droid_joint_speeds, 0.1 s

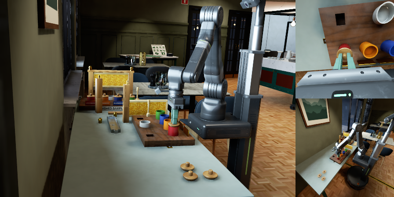R joints -48 32 100 0 48 49, 389 268 99, 0 0 -100, -2 -100 0, 14. Torso joints 448. Base. Camera 820 1559 503, -22 -95 -22, -98 21 4

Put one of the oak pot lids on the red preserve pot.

[0.00, 0.04, 0.01, 0.00, -0.05, 0.00, 0.93, 0.000, 0.000, 0.000, 0.00]
